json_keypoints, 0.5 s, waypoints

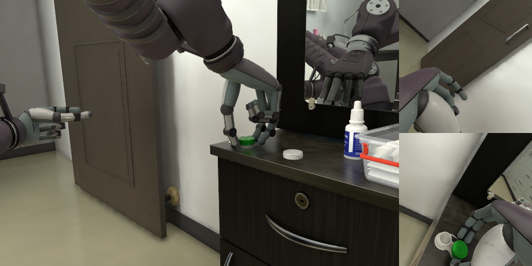R 667 -399 638, 8 5 -100, 88 -47 5, 35, tips 15 17 139, 24 67 141, 6 67 141, -9 32 70, -22 32 62. L 628 1 666, 92 -39 0, -39 -92 0, 47, tips 15 2 139, 15 -85 141, 7 -35 80, -9 -32 70, -22 -32 62. Camera 92 -680 789, 81 54 -21, 55 -84 -4
{"right": {"points": [657.5, -405.0, 757.3, 642.4, -386.2, 636.5, 691.0, -412.2, 639.0], "thumb": [15.1, 17.1, 139.4], "index": [23.8, 67.3, 140.8], "middle": [6.0, 67.3, 140.7], "ring": [-8.8, 32.3, 70.2], "little": [-22.4, 32.0, 62.3]}, "left": {"points": [517.7, 48.5, 666.0, 615.0, -29.3, 666.3, 641.2, 32.1, 666.0], "thumb": [14.8, 1.6, 139.5], "index": [15.2, -85.3, 140.5], "middle": [6.6, -35.1, 80.3], "ring": [-8.7, -31.9, 69.8], "little": [-22.3, -31.6, 62.3]}}

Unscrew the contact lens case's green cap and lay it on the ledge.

{"right": {"points": [657.7, -404.9, 757.3, 648.5, -388.9, 636.7, 687.0, -409.2, 639.0], "thumb": [15.1, 23.2, 139.4], "index": [23.7, 61.3, 140.8], "middle": [6.0, 60.5, 140.8], "ring": [-8.8, 32.2, 69.7], "little": [-22.5, 32.2, 61.9]}, "left": {"points": [517.9, 48.6, 666.0, 615.2, -29.3, 666.2, 641.4, 32.2, 665.9], "thumb": [14.7, 1.8, 139.4], "index": [15.2, -85.4, 140.5], "middle": [6.6, -35.1, 80.4], "ring": [-8.7, -31.8, 69.9], "little": [-22.3, -31.6, 62.2]}}
